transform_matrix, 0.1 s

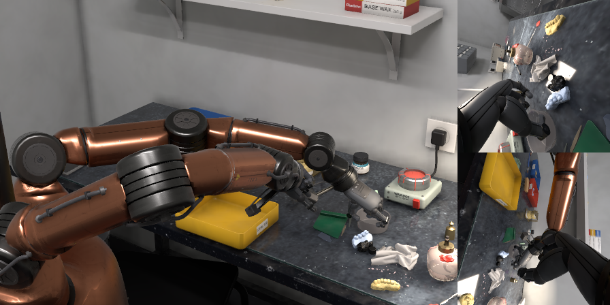R 580 2 189, 61 7 -79, 4 99 12, 23, tips 13 15 104, 12 64 106, 5 36 62, -8 34 55. L 755 126 41, 23 26 -94, -74 67 1, 24, tips 13 -14 91, 13 -65 91, 6 -36 62, -9 -34 56. Camera 253 -1210 881, 12 90 -42, 99 -14 -2
right matrix: -0.791 0.036 0.611 0.580 0.102 0.992 0.074 0.002 -0.604 0.121 -0.788 0.189; gripper: 0.023; thumb: 0.013 0.015 0.104; index: 0.012 0.064 0.106; middle: 0.005 0.036 0.062; ring: -0.008 0.034 0.055
left matrix: -0.632 -0.741 0.228 0.755 -0.694 0.672 0.260 0.126 -0.346 0.006 -0.938 0.041; gripper: 0.024; thumb: 0.013 -0.014 0.091; index: 0.013 -0.065 0.091; middle: 0.006 -0.036 0.062; ring: -0.009 -0.034 0.056

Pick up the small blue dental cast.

right matrix: -0.785 -0.006 0.619 0.578 0.065 0.994 0.093 0.004 -0.616 0.113 -0.780 0.190; thumb: 0.013 0.014 0.104; middle: 0.005 0.037 0.062; ring: -0.008 0.033 0.055
left matrix: -0.629 -0.742 0.233 0.757 -0.695 0.671 0.260 0.126 -0.349 0.002 -0.937 0.031; gripper: 0.025; index: 0.013 -0.065 0.092
